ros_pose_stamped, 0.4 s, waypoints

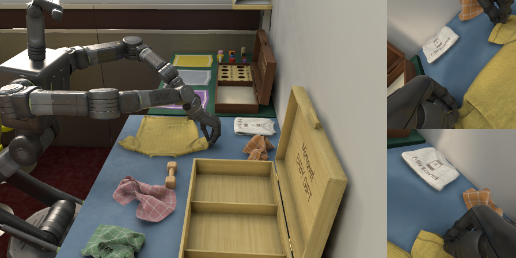R 716 -42 828, 0 0 -100, 99 12 0, 0, tips 15 41 124, 22 52 126, 4 51 125, -13 47 122, -28 49 109. L 624 172 815, 0 0 -100, -99 13 0, 0, tips 17 -44 122, 21 -58 126, 4 -52 124, -12 -49 122, -28 -51 110. Base. Camera 767 -1340 1561, -8 88 -47, 100 8 -1
right_pose: {position: {x: 0.7162, y: -0.0421, z: 0.8280}, orientation: {x: 0.664, y: 0.747, z: -0.001, w: 0.000}}
right_gripper: {position: 0.0000}
right_thumb: {thumb_x: 0.0146, thumb_y: 0.0413, thumb_z: 0.1243}
right_index: {index_x: 0.0221, index_y: 0.0522, index_z: 0.1263}
right_middle: {middle_x: 0.0041, middle_y: 0.0508, middle_z: 0.1253}
right_ring: {ring_x: -0.0128, ring_y: 0.0470, ring_z: 0.1219}
right_little: {little_x: -0.0279, little_y: 0.0492, little_z: 0.1093}
left_pose: {position: {x: 0.6244, y: 0.1716, z: 0.8154}, orientation: {x: 0.661, y: -0.751, z: -0.002, w: 0.001}}
left_gripper: {position: 0.0000}
left_thumb: {thumb_x: 0.0167, thumb_y: -0.0444, thumb_z: 0.1219}
left_index: {index_x: 0.0211, index_y: -0.0577, index_z: 0.1261}
left_middle: {middle_x: 0.0036, middle_y: -0.0517, middle_z: 0.1238}
left_ring: {ring_x: -0.0125, ring_y: -0.0492, ring_z: 0.1219}
left_little: {little_x: -0.0277, little_y: -0.0512, little_z: 0.1097}
base: {forward: 0.0000, left: 0.0000, turn_left: 0.000}

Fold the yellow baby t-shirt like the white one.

right_pose: {position: {x: 0.6972, y: -0.0425, z: 0.8626}, orientation: {x: 0.665, y: 0.747, z: -0.001, w: 0.000}}
right_thumb: {thumb_x: 0.0194, thumb_y: 0.0739, thumb_z: 0.1076}
right_index: {index_x: 0.0192, index_y: 0.0304, index_z: 0.1161}
right_middle: {middle_x: 0.0047, middle_y: 0.0422, middle_z: 0.1207}
right_ring: {ring_x: -0.0127, ring_y: 0.0473, ring_z: 0.1219}
right_little: {little_x: -0.0276, little_y: 0.0499, little_z: 0.1093}
left_pose: {position: {x: 0.6179, y: 0.1725, z: 0.8249}, orientation: {x: 0.661, y: -0.750, z: -0.005, w: 0.001}}
left_thumb: {thumb_x: 0.0188, thumb_y: -0.0681, thumb_z: 0.1096}
left_index: {index_x: 0.0201, index_y: -0.0366, index_z: 0.1170}
left_middle: {middle_x: 0.0041, middle_y: -0.0466, middle_z: 0.1212}
left_little: {little_x: -0.0276, little_y: -0.0511, little_z: 0.1097}
base: {forward: -0.0001, left: 0.0002, turn_left: 0.000}
